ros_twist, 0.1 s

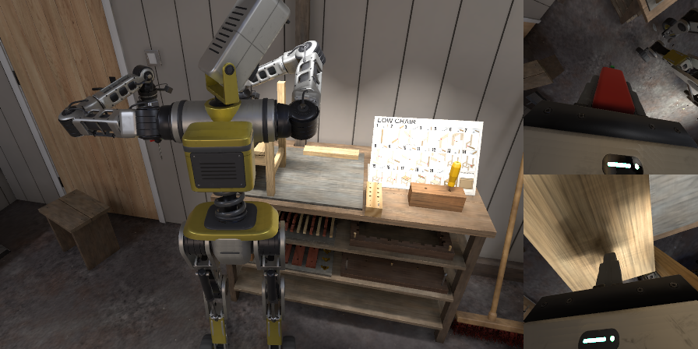R 406 -24 1018, -3 -8 -100, -29 -95 8, 0. L 356 339 1076, 0 0 -100, -87 -50 0, 42. Base. Camera -871 -172 1620, 84 7 -53, 5 -100 -4

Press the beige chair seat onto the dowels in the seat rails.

right_twist: {linear: {x: 0.222, y: -0.044, z: -0.002}, angular: {x: 0.00, y: 0.00, z: 0.00}}
right_gripper: {position: 0.000}
left_twist: {linear: {x: 0.000, y: 0.000, z: 0.000}, angular: {x: 0.00, y: 0.00, z: 0.00}}
left_gripper: {position: 0.032}
cmd_vel: {linear: {x: 0.000, y: 0.000}, angular: {z: 0.00}}
